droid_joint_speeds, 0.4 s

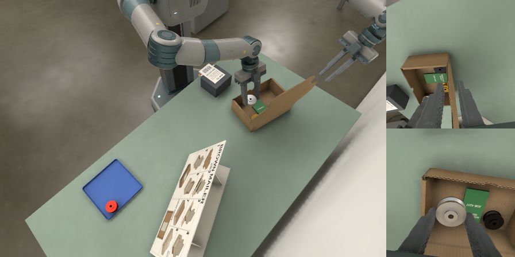R joints 99 11 -110 99 77 -70 92, 635 29 105, 30 0 -95, 0 100 0, 54. L joints 97 31 -96 43 124 -92 -75, 767 278 234, -10 -47 -88, 99 0 -12, 24. Torso joints 691. Base. Camera 1050 -484 1000, -42 21 -88, 52 85 -5

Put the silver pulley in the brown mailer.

[-0.19, -0.05, -0.12, -0.09, -0.19, 0.11, 0.07, 0.65, 0.00, 0.01, 0.00, 0.01, 0.00, 0.00, 0.00, 0.81, 0.002, 0.000, 0.000, 0.000]
